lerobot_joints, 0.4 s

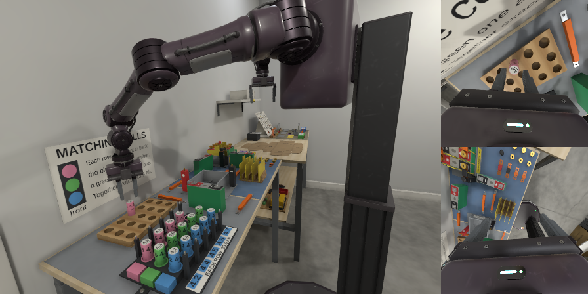R joints 161 62 -146 123 -84 29 -167, 380 -320 404, 0 0 -100, -82 -57 0, 110. L joints 77 41 -103 51 -63 6 79, 583 382 98, 5 -2 -100, -41 -91 -1, 35. Torso joints 856. Base. Camera -94 710 407, 59 -78 -22, -80 -59 -5
{"right_j1.pos": 161.0, "right_j2.pos": 61.7, "right_j3.pos": -146.3, "right_j4.pos": 123.2, "right_j5.pos": -84.4, "right_j6.pos": 28.7, "right_j7.pos": -167.5, "right_grip.pos": 100, "left_j1.pos": 76.5, "left_j2.pos": 40.8, "left_j3.pos": -103.5, "left_j4.pos": 51.2, "left_j5.pos": -63.1, "left_j6.pos": 5.8, "left_j7.pos": 78.7, "left_grip.pos": 32, "t1.pos": 855.7, "forward.pos": 0.0, "left.pos": 0.0, "turn_left.pos": 0.0}

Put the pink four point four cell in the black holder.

{"right_j1.pos": 160.9, "right_j2.pos": 61.6, "right_j3.pos": -146.2, "right_j4.pos": 123.2, "right_j5.pos": -84.4, "right_j6.pos": 28.7, "right_j7.pos": -167.5, "right_grip.pos": 100, "left_j1.pos": 74.5, "left_j2.pos": 39.0, "left_j3.pos": -103.7, "left_j4.pos": 47.9, "left_j5.pos": -61.3, "left_j6.pos": 6.5, "left_j7.pos": 77.7, "left_grip.pos": 32, "t1.pos": 855.7, "forward.pos": 0.0, "left.pos": -0.1, "turn_left.pos": 0.0}
